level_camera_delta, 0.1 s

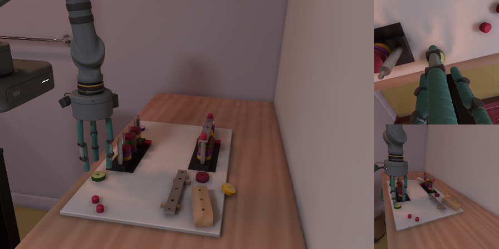R -230 441 794, 0 100 0, 34 0 -94, 51. Base. Camera 504, 1 38 93, 100 -3 0

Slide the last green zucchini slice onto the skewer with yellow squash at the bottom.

R501518501 B500500500
